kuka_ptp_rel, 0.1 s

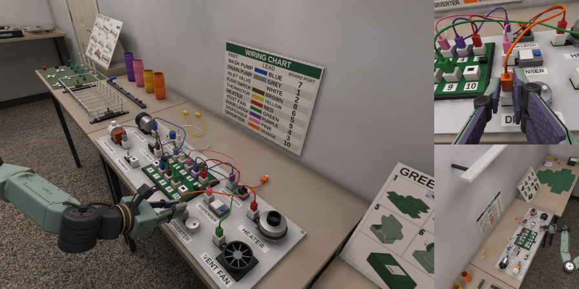R joints -60 85 88 135 154 82 -73, 782 -33 928, 89 5 -45, 0 -99 -11, 15. Torso joints 621. Base. Camera 548 -439 1450, 56 60 -57, 75 -66 3

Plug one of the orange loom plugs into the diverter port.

PTP_REL {A1 0.05, A2 -0.13, A3 0.22, A4 -0.03, A5 0.27, A6 -0.02, A7 -0.07}
GRIP(0.2)
